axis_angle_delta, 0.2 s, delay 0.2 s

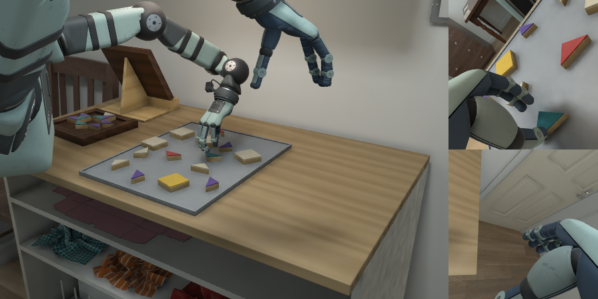R 481 -251 337, 0 0 -100, 100 0 0, 81, tips 13 -10 103, 18 89 104, 3 90 105, -11 90 102. L 494 223 52, 0 1 -100, 78 63 0, 30, tips 12 -18 105, 20 -60 105, 5 -61 105, -8 -34 56. Base. Camera 196 -854 499, 28 88 -38, 96 -30 0

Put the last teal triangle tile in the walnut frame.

right position: 0.0 0.0 0.0
left position: -0.1 0.0 -1.3; gripper: 3.0; thumb: 0.0 0.0 0.0; index: 0.0 0.0 0.0; middle: 0.0 0.0 0.0; ring: 0.0 0.0 0.0
base: 0.0 0.0 0.0
